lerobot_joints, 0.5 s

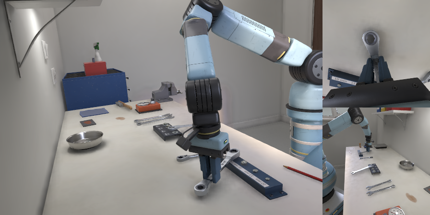R joints -29 59 57 102 -57 59 -149, 411 587 30, -2 -8 -100, 98 -19 -1, 17. Camera 217 1195 372, 46 -86 -22, -89 -46 -9
{"j1.pos": -29.2, "j2.pos": 58.6, "j3.pos": 56.6, "j4.pos": 102.4, "j5.pos": -56.7, "j6.pos": 59.0, "j7.pos": -148.6, "grip.pos": 18}

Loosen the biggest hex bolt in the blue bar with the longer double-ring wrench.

{"j1.pos": -29.1, "j2.pos": 58.4, "j3.pos": 56.4, "j4.pos": 102.9, "j5.pos": -57.2, "j6.pos": 58.4, "j7.pos": -148.2, "grip.pos": 29}
